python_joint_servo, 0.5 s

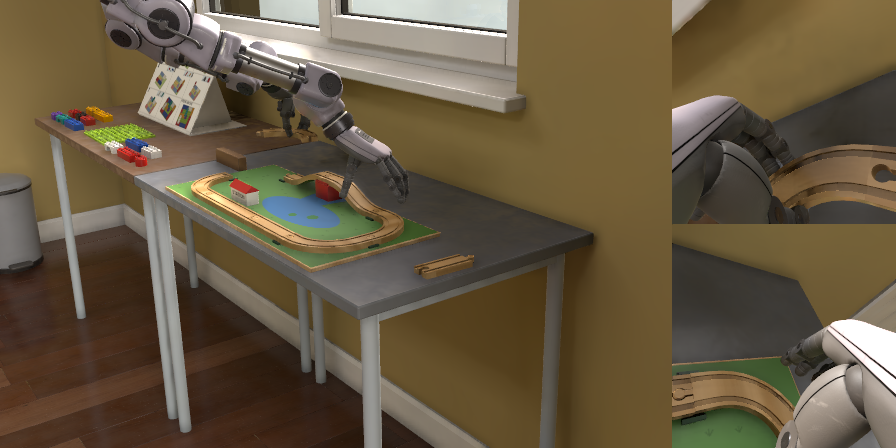R joints 47 -21 17 141 34 -142, 618 75 824, 0 0 -100, 100 0 0, 96, tips 15 -12 123, 26 105 124, 5 106 125, -16 106 122, -40 102 103. L joints -18 37 85 -3 -56 81, 333 600 824, 0 1 -100, -43 -90 -1, 35, tips 15 -22 124, 23 -72 125, 5 -72 125, -12 -42 56, -28 -40 51. Torso joints 566. Base. Camera 888 -1535 1332, -20 92 -33, 98 20 -4
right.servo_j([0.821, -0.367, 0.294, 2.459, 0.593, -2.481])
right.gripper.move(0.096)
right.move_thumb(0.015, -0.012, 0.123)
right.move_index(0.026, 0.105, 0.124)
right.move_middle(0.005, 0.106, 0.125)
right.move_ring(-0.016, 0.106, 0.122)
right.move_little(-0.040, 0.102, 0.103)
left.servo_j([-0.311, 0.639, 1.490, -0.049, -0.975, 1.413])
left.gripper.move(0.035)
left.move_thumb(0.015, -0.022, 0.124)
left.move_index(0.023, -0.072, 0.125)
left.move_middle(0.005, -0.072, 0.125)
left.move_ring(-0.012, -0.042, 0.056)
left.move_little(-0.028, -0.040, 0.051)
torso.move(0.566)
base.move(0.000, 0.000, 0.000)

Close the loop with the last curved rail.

right.servo_j([0.820, -0.367, 0.295, 2.457, 0.593, -2.480])
left.servo_j([-0.317, 0.297, 1.707, -0.376, -1.406, 1.664])
left.gripper.move(0.020)
left.move_thumb(0.016, -0.037, 0.121)
left.move_index(0.022, -0.064, 0.123)
left.move_middle(0.005, -0.065, 0.123)
left.move_little(-0.027, -0.039, 0.051)
